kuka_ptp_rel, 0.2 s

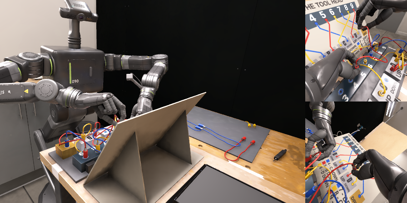R joints 76 60 -71 108 57 -20 14, 585 -162 1037, 60 31 -74, 49 59 64, 7, tips 15 35 124, 24 57 125, 5 58 124, -10 43 56, -22 42 51. L joints 101 27 -104 91 97 -33 42, 520 -47 951, -25 -43 -87, -86 50 0, 6, tips 16 -35 124, 23 -56 124, 7 -57 125, -10 -43 56, -22 -42 51. Torso joints 259. Base. Camera 1002 -515 1292, -60 74 -32, 76 65 8

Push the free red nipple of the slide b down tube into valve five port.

R: PTP_REL {A1 -0.01, A2 -0.01, A3 0.02, A4 0.03, A5 -0.06, A6 -0.04, A7 0.06}
R: GRIP(0.0)
L: PTP_REL {A1 0.14, A2 1.80, A3 -2.51, A4 3.95, A5 -9.80, A6 6.72, A7 10.86}
L: GRIP(0.0)
